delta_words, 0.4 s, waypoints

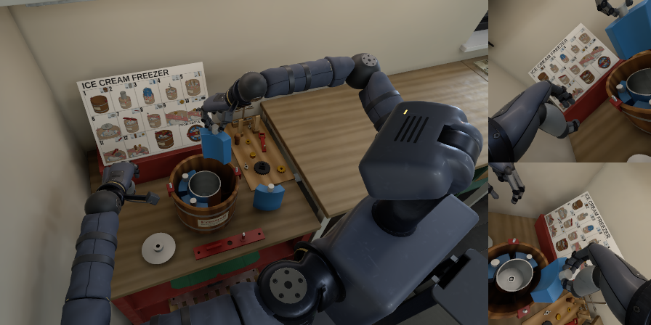R -46 692 686, 2 100 7, -90 -2 44, 14, tips 15 31 124, 24 60 125, 6 60 125, -10 43 56, -22 42 51. L -273 767 520, -4 94 34, 9 34 -93, 32, tips 14 -24 124, 24 -70 125, 6 -71 125, -10 -40 66, -21 -39 60. Base. Camera 1063, 5 78 62, 100 -6 0

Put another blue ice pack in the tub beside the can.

R down 23 near 1 cw 1 close 13t502515495i498492497m500494497r500500500l500500500 L right 0 close 1t500500500i500499500m500500500r500500500l499500499 B500500500
